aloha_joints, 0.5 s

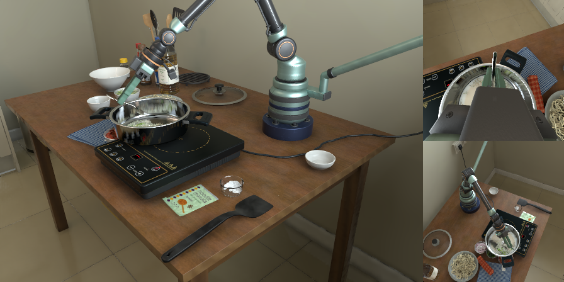R joints 27 20 110 9 0, 494 -247 181, 59 -30 -75, -45 -89 0, 7. Camera 948 721 556, -57 -69 -45, -76 65 -3
[0.463, 0.347, 1.917, 0.153, 0.003, 0.08]

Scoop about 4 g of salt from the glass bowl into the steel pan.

[0.461, 0.306, 2.331, -0.678, 0.001, 0.00]
